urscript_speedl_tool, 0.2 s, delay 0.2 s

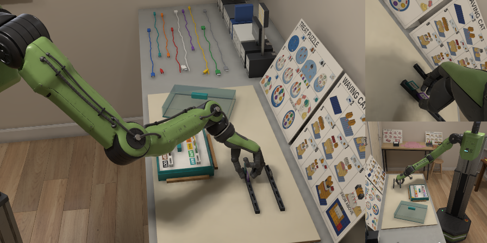R 145 929 1104, 5 94 -34, 99 -2 10, 17, tips 15 31 125, 24 63 125, 7 63 125, -10 40 66. Base. Camera 1789, -3 55 83, 100 5 0

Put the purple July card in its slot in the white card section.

speedl(in_tool([0.000, 0.000, 0.000, 0.00, 0.00, 0.00]), a=5)
rq_move(229)
set_thumb([0.000, 0.025, 0.000])
set_index([0.000, -0.020, 0.000])
set_middle([0.000, -0.025, 0.000])
set_ring([0.000, 0.000, 0.000])
set_base([0.000, 0.000, 0.00])
